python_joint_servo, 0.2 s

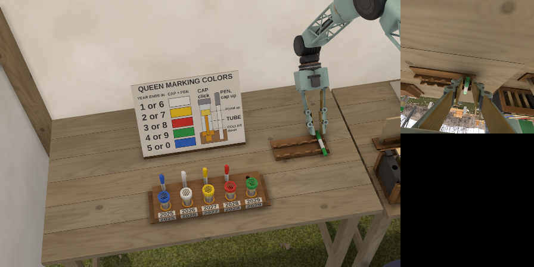R joints 68 70 80 16 74 12, 370 -595 42, 1 71 -70, -100 1 0, 29. Torso joints 290. Base. Camera 935 572 1540, -5 -64 -77, -99 15 -6
arm.servo_j([1.187, 1.214, 1.398, 0.288, 1.292, 0.204])
arm.gripper.move(0.029)
torso.move(0.290)
base.move(0.000, 0.000, 0.000)

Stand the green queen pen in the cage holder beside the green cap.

arm.servo_j([1.187, 1.216, 1.402, 0.286, 1.279, 0.203])
